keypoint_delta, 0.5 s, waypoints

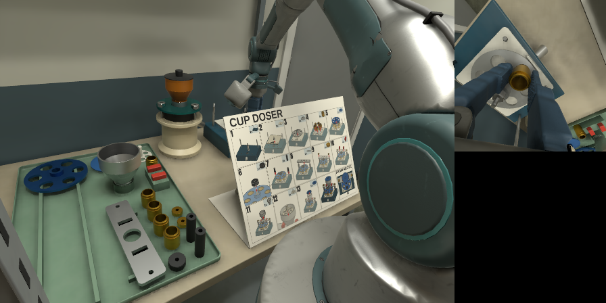R 119 373 855, 0 100 0, -38 0 -92, 34. Base. Camera 483, 4 50 86, 100 -8 0

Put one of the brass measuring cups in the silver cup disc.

R498513500498499491506500509 B501500500
